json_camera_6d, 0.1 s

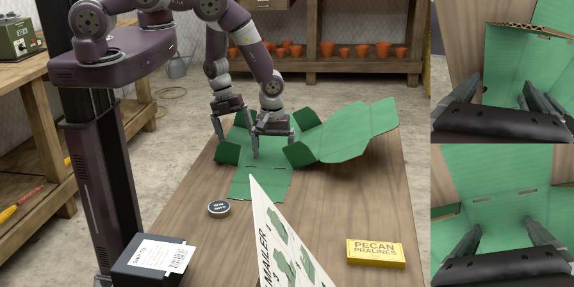R 173 33 1300, 8 89 45, -96 -4 27, 93. L 67 -31 1401, 29 93 22, 90 -19 -39, 94. Base. Camera 640, -8 -89 -45
{"right": {"position": [0.173, 0.033, 1.300], "rotation": [-0.258, 0.451, -0.854, -0.963, -0.045, 0.267], "gripper": 0.093}, "left": {"position": [0.067, -0.031, 1.401], "rotation": [0.322, -0.316, 0.893, 0.900, -0.189, -0.392], "gripper": 0.094}, "base": [0.000, 0.000, 0.000]}

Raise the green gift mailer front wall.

{"right": {"position": [0.171, 0.043, 1.305], "rotation": [-0.253, 0.449, -0.857, -0.964, -0.041, 0.263], "gripper": 0.094}, "left": {"position": [0.073, -0.028, 1.402], "rotation": [0.328, -0.314, 0.891, 0.895, -0.198, -0.399], "gripper": 0.094}, "base": [0.000, 0.000, 0.000]}
